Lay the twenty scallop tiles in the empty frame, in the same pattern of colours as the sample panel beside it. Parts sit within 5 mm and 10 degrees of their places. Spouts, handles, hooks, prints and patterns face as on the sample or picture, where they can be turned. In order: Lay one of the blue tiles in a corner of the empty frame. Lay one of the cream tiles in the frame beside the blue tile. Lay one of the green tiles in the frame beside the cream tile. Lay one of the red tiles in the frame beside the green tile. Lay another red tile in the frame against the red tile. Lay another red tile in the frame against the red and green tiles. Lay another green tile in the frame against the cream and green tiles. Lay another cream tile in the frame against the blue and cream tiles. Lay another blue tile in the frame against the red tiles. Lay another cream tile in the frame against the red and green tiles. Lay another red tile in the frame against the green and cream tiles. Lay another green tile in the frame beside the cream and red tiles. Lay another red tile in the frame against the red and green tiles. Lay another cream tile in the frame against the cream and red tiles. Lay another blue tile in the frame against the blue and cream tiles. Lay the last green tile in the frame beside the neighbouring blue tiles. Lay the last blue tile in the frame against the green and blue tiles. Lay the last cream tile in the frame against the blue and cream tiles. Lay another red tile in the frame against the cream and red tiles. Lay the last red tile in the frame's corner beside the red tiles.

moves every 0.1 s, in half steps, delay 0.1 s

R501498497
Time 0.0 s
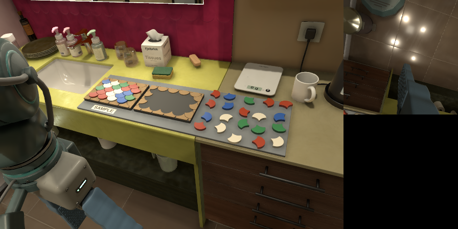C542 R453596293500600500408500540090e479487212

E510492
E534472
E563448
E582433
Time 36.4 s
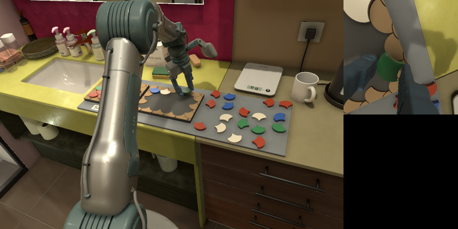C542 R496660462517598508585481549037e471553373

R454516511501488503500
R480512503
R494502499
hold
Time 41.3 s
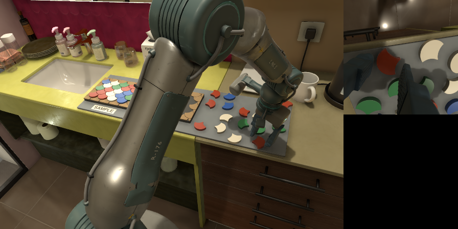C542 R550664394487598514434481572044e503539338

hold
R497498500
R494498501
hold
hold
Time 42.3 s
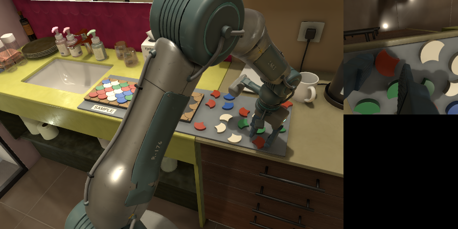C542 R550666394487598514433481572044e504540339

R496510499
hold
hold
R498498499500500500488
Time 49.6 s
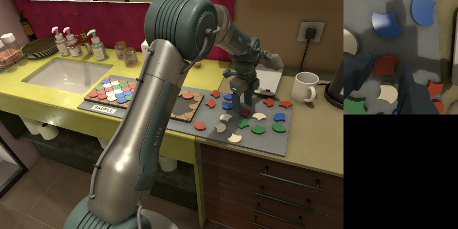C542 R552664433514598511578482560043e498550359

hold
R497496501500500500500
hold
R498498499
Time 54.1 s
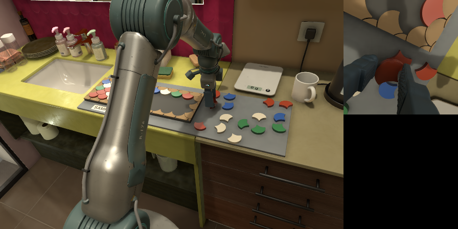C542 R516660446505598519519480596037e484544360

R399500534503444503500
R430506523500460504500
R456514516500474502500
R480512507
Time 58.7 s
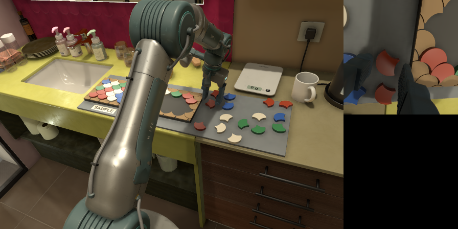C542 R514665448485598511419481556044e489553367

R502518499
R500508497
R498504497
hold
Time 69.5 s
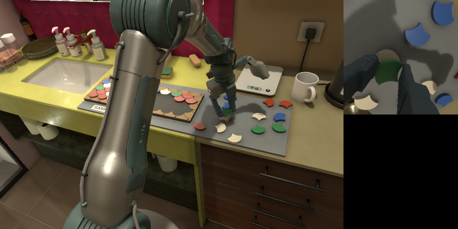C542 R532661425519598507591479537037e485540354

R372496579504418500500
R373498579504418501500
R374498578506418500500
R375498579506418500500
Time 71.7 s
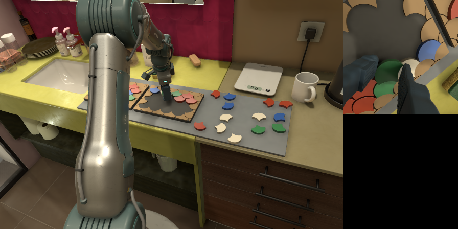C542 R472662463495596527482473594037e465546368

R504506494
R504510494
R502508496
R502506500
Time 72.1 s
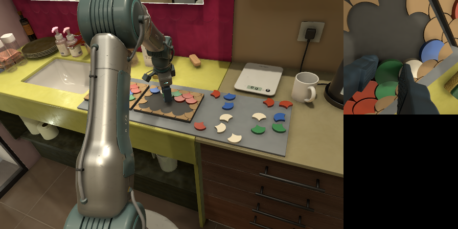C542 R473664463495596527482473594037e466547368

R502504504500498500500
R502502504500496500500
hold
hold
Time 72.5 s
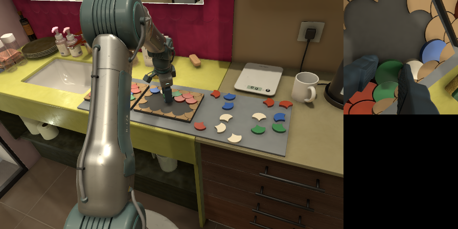C542 R473665464495596526480473594037e466548369

R502498496502500500510
R502498498500500500504
hold
hold
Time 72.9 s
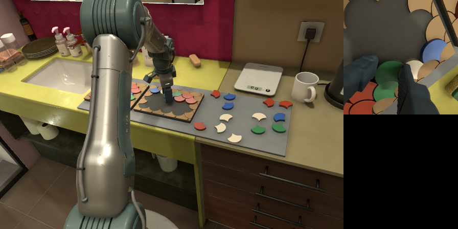C542 R473665464494596527480473594037e466548369

hold
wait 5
R498496496
hold
hold
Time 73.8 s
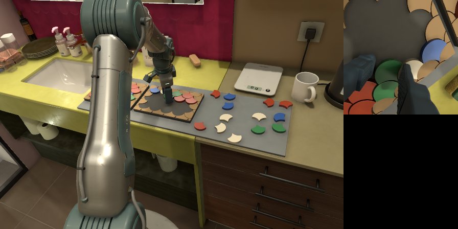C542 R473665464495596526480473594041e466548369

hold
R500484498
R504472496502498502503
R519470488502486500500
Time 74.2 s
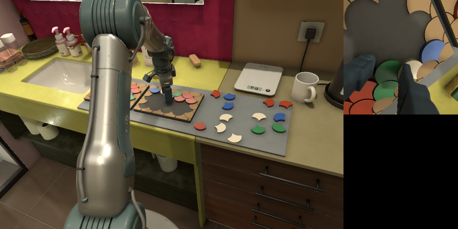C542 R473664464494596526480473594041e466548369

R541480474500472500500
R568490458496450499500
R596496445496432499500
R616498433496418499500
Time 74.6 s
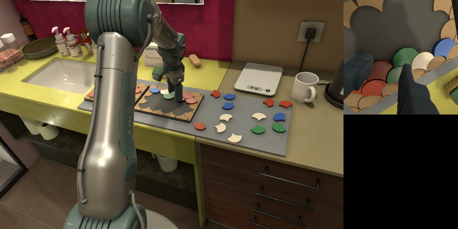C542 R483660458488597523457474586044e471545366

R626498426498408499500
R630498422498404496500
R632498423498402496500
R632498422498402494500
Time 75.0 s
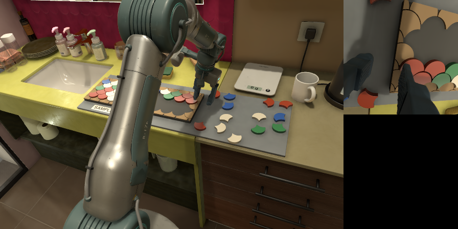C542 R509660443479597511413476543044e486548363

R633500423497402495500
R631498422498404494500
R628500424499406494500
R616502432500414494500
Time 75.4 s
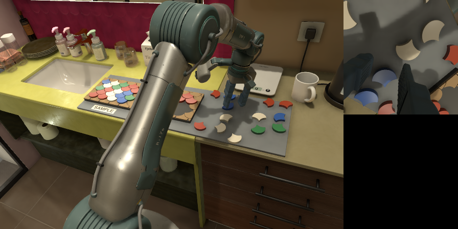C542 R536660428479598497405479478044e499553361

R597508442499426494500
R570514458498448495500
R544518474498466495500
R519514489499484497500
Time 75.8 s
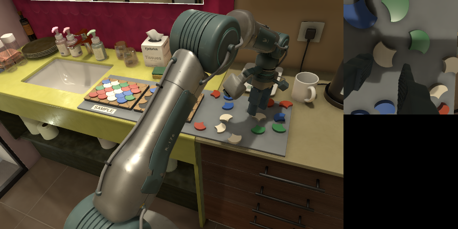C542 R554663418484598489424481438044e508558359

hold
hold
hold
hold
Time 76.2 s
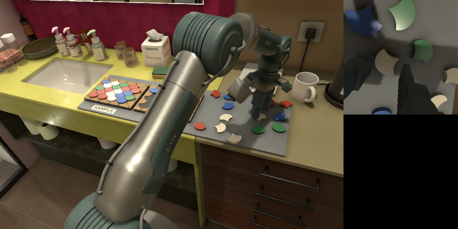C542 R556664417486598488427481434044e509559359

hold
R494496501
hold
R494496501
hold
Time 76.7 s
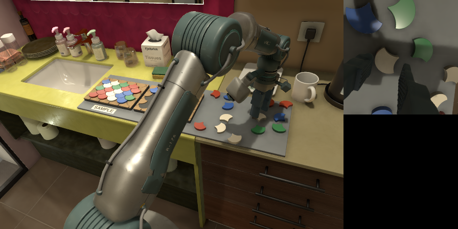C542 R555664417486598488427481434044e509559360

hold
R501510498
R504520498
R503524500
R500518500
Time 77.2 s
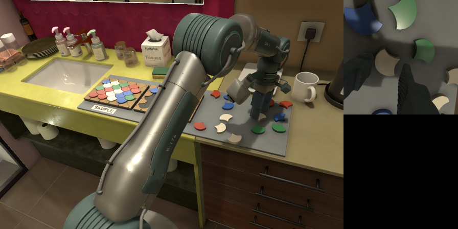C542 R556666417486598488427481435044e510561360

R497510498
R497504498
hold
hold
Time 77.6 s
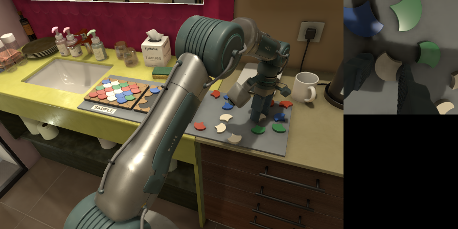C542 R556669417486598488427481435044e511562361

R498498499500498500488
hold
hold
hold
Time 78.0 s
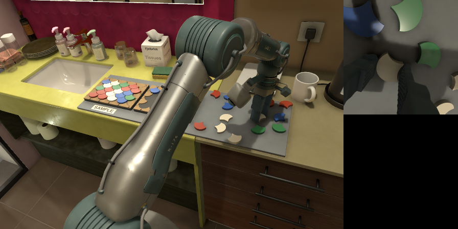C542 R556669417486598488427482434037e511562361

hold
R496498499500500500493
R496498499500500500504
hold
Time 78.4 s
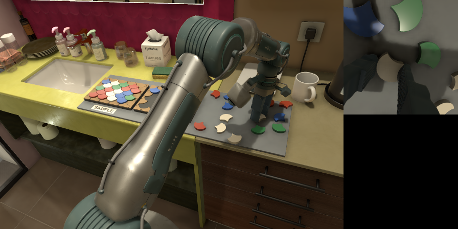C542 R556669417486598488427481434037e511562361

R498498499
hold
hold
R498480499
R496462499501502498500
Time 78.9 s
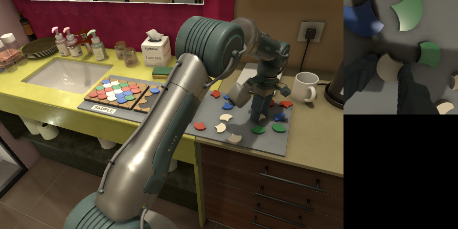C542 R556669417486598488427481434037e511562361

R485452506501514498500
R466458514500530500500
R447472529499552502500
R430486536499572502500
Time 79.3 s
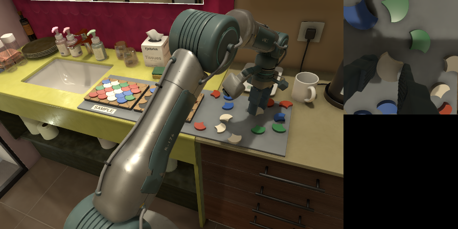C542 R552661419485598490418482445037e508558359

R414494545498588504500
R404496549501596504500
R401498552502600502500
R402496551502602502500
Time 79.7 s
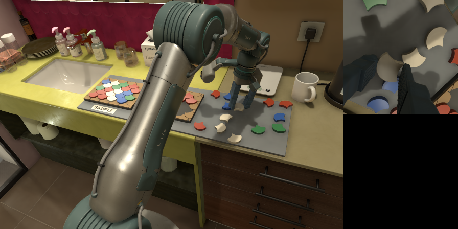C542 R535661429480598500402480504037e501553360

R403496552503602503500
R404496551503602503500
R404498551504602502500
R403496552504600502500
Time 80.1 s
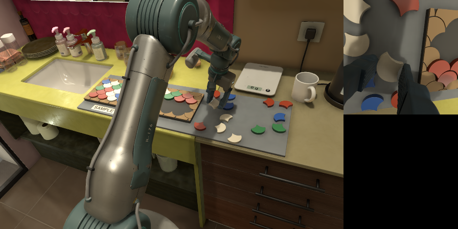C542 R515661439484598515430478568037e490546359

R408496549504596501500
R414496545502592501500
R419496544502588501500
R421498541502584500500
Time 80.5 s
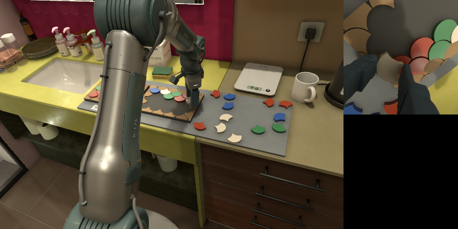C542 R497660449497597523487477596037e477542360

R424498541504582498500
R424498539504580497500
R425496539504580499500
R427496538504580498500
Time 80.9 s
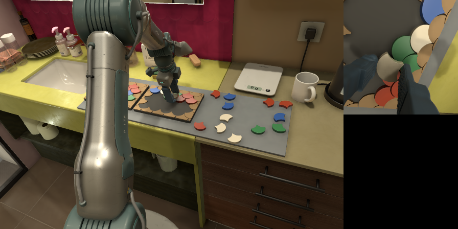C542 R483661457510597523535475590037e466544365

R432498536502576499500
R447502528501560499500
R465508518503540500500
R484508506502522501500
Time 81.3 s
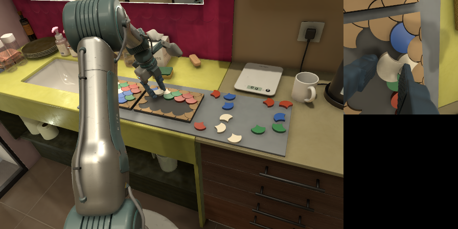C542 R468661465522596516576473559037e456550372

R494502499
hold
hold
R501496498
R501496498500502500500
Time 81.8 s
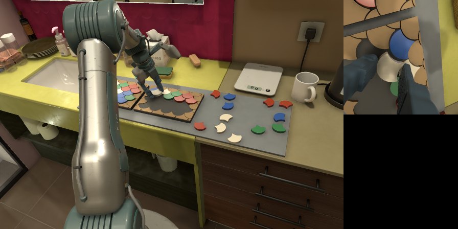C542 R467662466522596515580473554037e454552374

R501500498
R503508499
R504512500
R506510501500504500500
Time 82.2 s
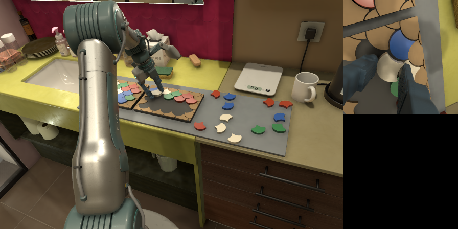C542 R467663466522596515580473553037e454552374

R504504500
R502502501500504500500
hold
R501498498
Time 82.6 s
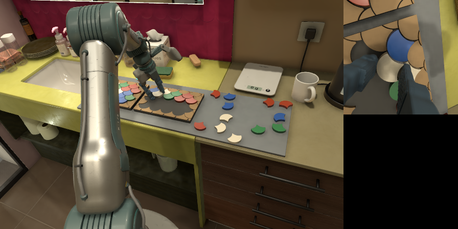C542 R467665466523596514582473551037e454554376

R502496496502500501510
R502496496502500501503
hold
R501498498
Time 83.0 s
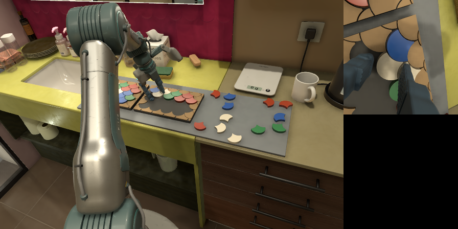C542 R468665466522596514582473551047e455554375

hold
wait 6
R504496497
R504496495
hold
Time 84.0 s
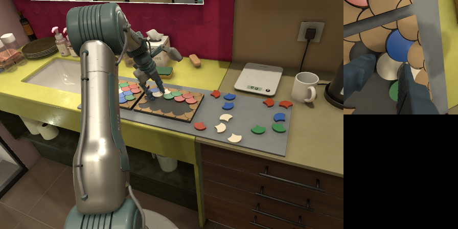C542 R468665466522596514582473551040e455554375

hold
R501496498
R501486498
R504474495500500500503
R520472490500504500500
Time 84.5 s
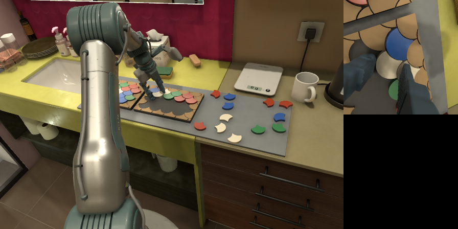C542 R468664466522596514582473551040e455553375

R543480480500510500500
R573488466499516502500
R599494454499522502500
R622496444499528504500
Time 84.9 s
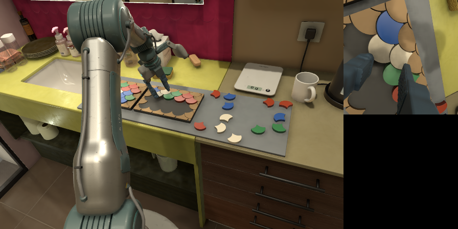C542 R476660463523596513585474546043e458550372

R634498440499530502500
R641496436499532502500
R639498436498532501500
R640496437498532502500
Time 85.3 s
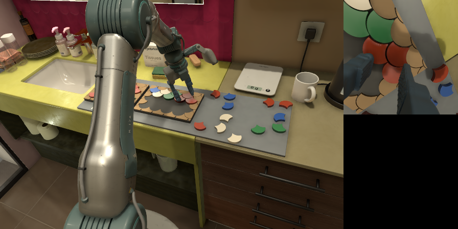C542 R502661451523597508593476528043e471547368

R639498438498530502500
R639498437500530502500
R638496436500532502500
R639496437500532500500
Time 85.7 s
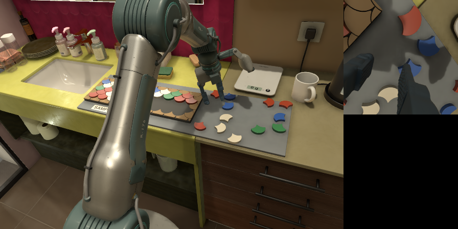C542 R531661439521598502597479507043e485548364

R638498437500532500500
R637498439500532500500
R635498440500530502500
R620502445500526502500
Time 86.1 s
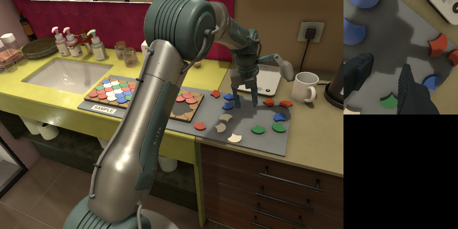C542 R560660427519598497597480484043e499552360

R601506453500522500500
R571512467499516498500
R543516479499512498500
R518512490
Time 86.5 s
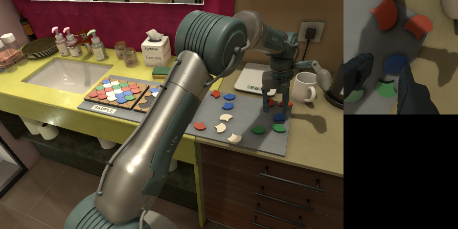C542 R581662417517598495593482469043e511559357

hold
R497498499
hold
hold
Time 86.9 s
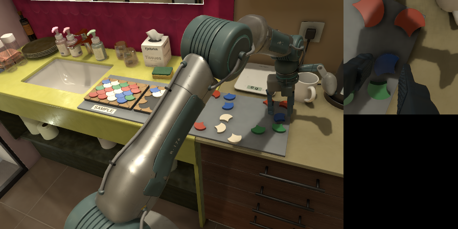C542 R584664416517598494592482466043e513561357

hold
R496496500
hold
R496496500
hold
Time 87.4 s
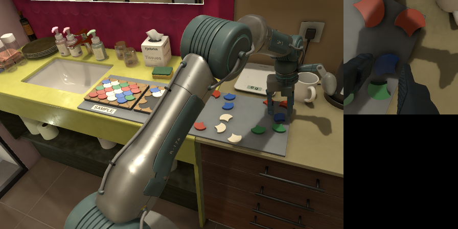C542 R584664416517598494592481466043e513561357

hold
R498508501
R499520503500502500500
R498526501
R497518499
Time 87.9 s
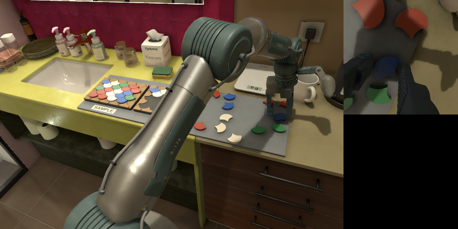C542 R584667417517598494592482466043e514562358

R497508499
R497502499
hold
R497498499500500500488
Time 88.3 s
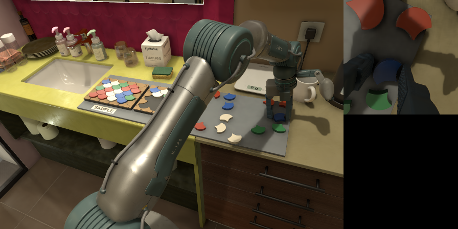C542 R584669417517598494592482465043e514563359

hold
hold
hold
hold
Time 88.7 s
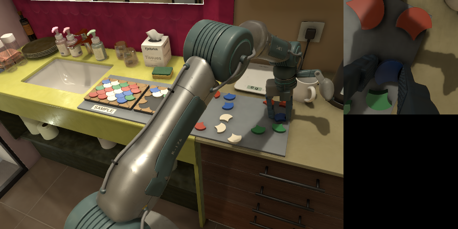C542 R584669417517598493592482466037e514564359

R497496499500500500493
R497496499500500500504
hold
hold
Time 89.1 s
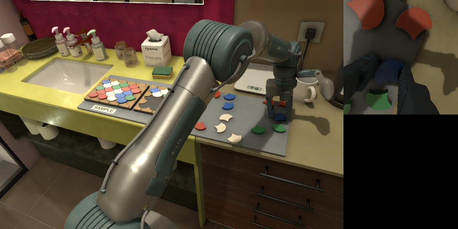C542 R584669417517598493592482466037e514564359

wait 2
R497480499
R493462499502498499500
R478452506501488497500
R458458510499474498500
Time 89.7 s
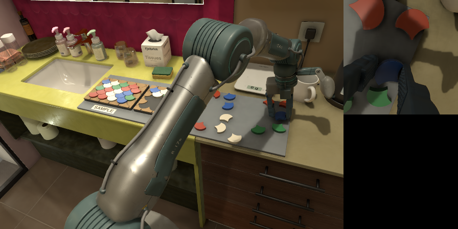C542 R584666417517598494592482466037e513562358

R430472524499456498500
R405486532499442498500
R382492538499428498500
R371496542500420498500
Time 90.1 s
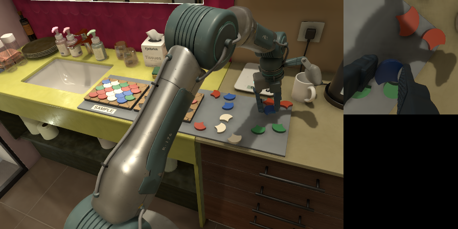C542 R571661421520598499598480493037e505553357

R367496543502418498500
R366498544502418498500
R366496544502416499500
R367498545503416499500
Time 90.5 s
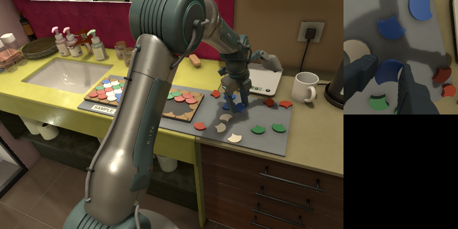C542 R545660430520597510585477547037e491544356

R368498545503416499500
R366498543504416501500
R366496545504416502500
R369496543504418502500
